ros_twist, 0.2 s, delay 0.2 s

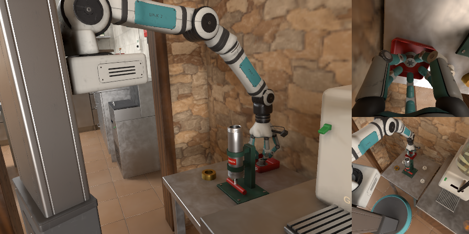R 695 -140 776, 0 0 -100, -50 87 0, 40, tips 0 -28 146, 26 -8 146, 16 23 146, -17 22 146, -26 -9 146. Base. Camera -219 -647 1224, 63 73 -25, 74 -67 -8

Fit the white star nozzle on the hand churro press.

twist: {linear: {x: -0.122, y: -0.173, z: 0.049}, angular: {x: 0.03, y: -0.01, z: -0.18}}
gripper: {position: 0.066}
thumb: {thumb_x: 0.000, thumb_y: -0.008, thumb_z: 0.002}
index: {index_x: 0.006, index_y: -0.001, index_z: 0.002}
middle: {middle_x: 0.006, middle_y: 0.004, middle_z: 0.002}
ring: {ring_x: 0.000, ring_y: 0.000, ring_z: 0.000}
little: {little_x: -0.006, little_y: 0.000, little_z: 0.002}
cmd_vel: {linear: {x: 0.000, y: 0.000}, angular: {z: 0.00}}
